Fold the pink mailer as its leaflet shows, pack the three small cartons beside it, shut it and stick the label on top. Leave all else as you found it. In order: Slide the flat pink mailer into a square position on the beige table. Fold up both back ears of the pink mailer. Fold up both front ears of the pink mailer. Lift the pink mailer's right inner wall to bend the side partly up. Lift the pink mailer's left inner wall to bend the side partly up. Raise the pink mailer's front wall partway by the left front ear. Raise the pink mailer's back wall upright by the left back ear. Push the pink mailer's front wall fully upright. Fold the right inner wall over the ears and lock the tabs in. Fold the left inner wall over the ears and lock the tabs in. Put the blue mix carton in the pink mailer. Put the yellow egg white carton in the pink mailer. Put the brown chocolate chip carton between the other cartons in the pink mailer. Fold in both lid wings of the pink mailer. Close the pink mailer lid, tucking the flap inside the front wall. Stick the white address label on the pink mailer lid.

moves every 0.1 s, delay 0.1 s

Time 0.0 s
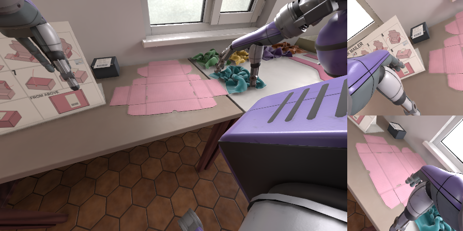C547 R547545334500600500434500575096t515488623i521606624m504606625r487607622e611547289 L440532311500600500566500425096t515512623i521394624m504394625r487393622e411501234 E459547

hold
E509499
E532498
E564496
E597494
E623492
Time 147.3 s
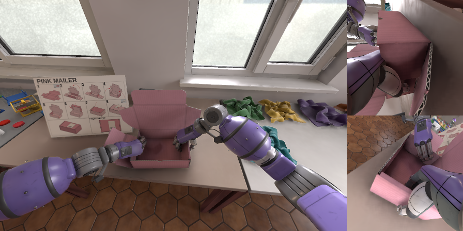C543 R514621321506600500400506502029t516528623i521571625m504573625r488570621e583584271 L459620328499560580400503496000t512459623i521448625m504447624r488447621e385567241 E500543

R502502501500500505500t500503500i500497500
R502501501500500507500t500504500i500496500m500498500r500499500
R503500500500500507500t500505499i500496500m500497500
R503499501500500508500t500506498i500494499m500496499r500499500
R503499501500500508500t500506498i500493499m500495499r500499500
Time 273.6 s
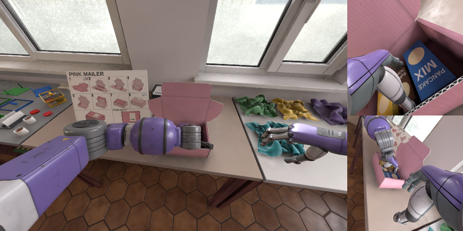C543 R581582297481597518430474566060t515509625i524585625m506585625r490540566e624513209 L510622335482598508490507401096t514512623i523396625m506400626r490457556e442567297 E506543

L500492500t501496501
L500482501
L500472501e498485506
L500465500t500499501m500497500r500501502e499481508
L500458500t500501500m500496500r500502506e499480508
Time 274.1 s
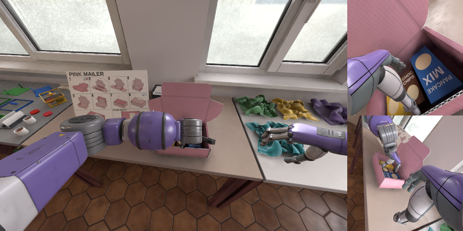C543 R581582297481597518430474566060t515509625i524585625m506585625r490540566e624513209 L510611335482598509490507401095t515509624i523398626m506400626r490457556e441562299 E506543

L500467500t500502500r500503507e500485506
L500483500m500498499r500502506
Lr500501505
L500500500
hold
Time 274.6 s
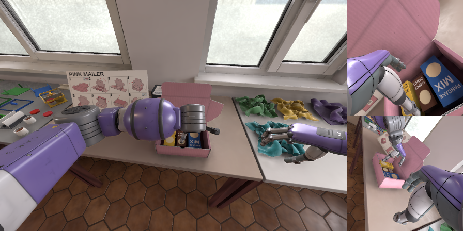C543 R581582297481597518430474566060t515509625i524585625m506585625r490540566e624513209 L510602335482598508490507401096t515510624i523398626m506396625r490460565e441558301 E506543

Rt500499500i500501500
Rt500495501i499506501m500503501r500499505
Rt500487500i498510501m499510501r499502526
Rt500482499i497517499m498517500r497529551
Rt500484498i498515498m498517499r497557549
Rm499512499r499557527
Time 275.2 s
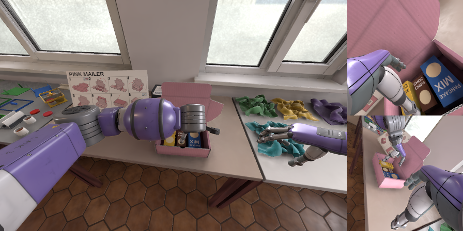C543 R581582297481597518430474566091t515494625i522600626m505598626r488553609e624513209 L510602335482598508490507401096t515511623i523398626m506396625r490460566e441558301 E506543

Rr500539504
Rr500518498
hold
Li500498499
Li500497499m500499500r500501505
Lt500501500i499496499m499499500r499498526
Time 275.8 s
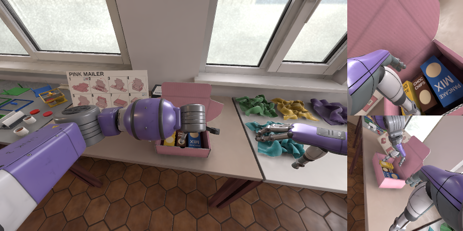C543 R581582297481597518430474566096t515488623i521605625m504607625r487606622e624513209 L510602335482598508490507401096t515511624i523398626m506396625r490460566e441558301 E506543

Li498496498m498498500r498472551
Lt500501500i498498499r498444549
Lr499444528
Lt500501500r500464505
Lr500483498
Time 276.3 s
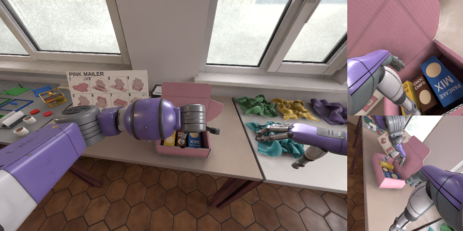C543 R581582297481597518430474566096t515488623i521605625m504607625r487606622e624513209 L510602335482598508490507401096t515512623i521394624m504394625r488413624e441558301 E506543

Lr499490498
R499499506499503503500t500510502i500494501m500494500r500495500 L493494499501500496500t500493501i500510501m500506500r499503499
R497498517498508508500t500515502i500488501m500489500r500489500e505518506 L480485497502499490500t500489501i500516501m500511500r500511500
R494498524497512511500t500515501m500488500r500489500e506524510 L470480496502498486500t500485501i500514501m500512500r500511500
R493498527496513513500t500510500i500494499m500488500r500489500e505521514 L466480497502498484500t500487500i500512500m500512500r500511500
